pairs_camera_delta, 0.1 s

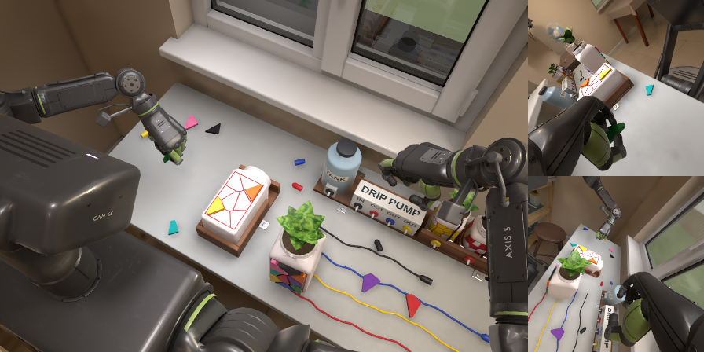R 249 31 757, 0 51 86, -68 -63 37, 17, tips 17 24 107, 17 70 108, 6 44 74, -10 40 66, -21 39 59. L -247 -48 1108, 0 51 86, -74 -58 34, 7, tips 18 -30 106, 18 -62 108, 6 -43 69, -10 -41 61, -21 -40 55. Base. Camera 1032, 0 -51 -86

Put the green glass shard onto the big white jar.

R: position x=+0 y=+0 z=+1 grip=+1 thumb thumb_x=+0 thumb_y=+0 thumb_z=+0 middle middle_x=+0 middle_y=+0 middle_z=+0 ring ring_x=+0 ring_y=+0 ring_z=+0 little little_x=+0 little_y=+0 little_z=+0 | L: position x=+32 y=+13 z=-46 rotation rx=-0.5 ry=-2.7 rz=-5.1 grip=-3 thumb thumb_x=+0 thumb_y=-1 thumb_z=-1 index index_x=+0 index_y=+2 index_z=-1 middle middle_x=+0 middle_y=+0 middle_z=+0 ring ring_x=+0 ring_y=+0 ring_z=+0 little little_x=+0 little_y=+0 little_z=+0
